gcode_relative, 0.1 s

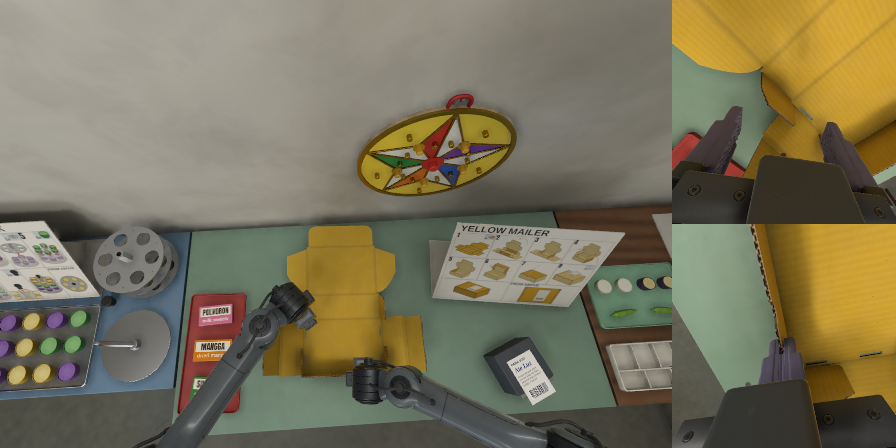R 152 -70 65, 0 0 -100, 100 2 0, 3. L 319 95 123, 5 -2 -100, -79 -62 -3, 85. Base. Head 0 69. Camera 216 0 1032, 36 0 -93, 0 -100 0

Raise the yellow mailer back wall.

T1 G91 G1 X0.0 Y0.0 Z0.0 A0.0 B0.0 C0.0 S0.0
T2 G91 G1 X2.1 Y0.0 Z0.2 A0.5 B0.4 C-7.8 S88.8
